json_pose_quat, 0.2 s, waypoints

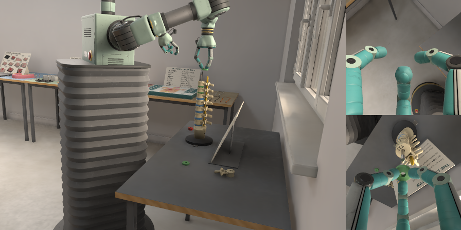R 484 -128 407, 0 -3 -100, 85 -53 2, 18, tips 0 -16 146, 15 9 146, -15 7 146. L 532 324 435, 58 14 -80, 48 -85 20, 43, tips 0 29 138, 34 -20 147, 18 11 95. Base. Camera -354 -1344 523, 47 85 -25, 88 -47 5
{"right": {"position": [0.484, -0.128, 0.407], "rotation": [0.013, 0.875, 0.483, -0.006], "gripper": 0.018, "thumb": [0.000, -0.016, 0.146], "index": [0.015, 0.009, 0.146], "middle": [-0.015, 0.007, 0.146]}, "left": {"position": [0.532, 0.324, 0.435], "rotation": [0.014, 0.910, 0.271, 0.313], "gripper": 0.043, "thumb": [0.000, 0.029, 0.138], "index": [0.034, -0.020, 0.147], "middle": [0.018, 0.011, 0.095]}, "base": [0.000, 0.000, 0.000]}

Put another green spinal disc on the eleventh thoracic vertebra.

{"right": {"position": [0.483, -0.124, 0.408], "rotation": [0.010, 0.877, 0.480, -0.005], "gripper": 0.003, "thumb": [0.000, -0.012, 0.144], "index": [0.009, 0.005, 0.143], "middle": [-0.007, 0.004, 0.142]}, "left": {"middle": [0.017, 0.011, 0.095]}}
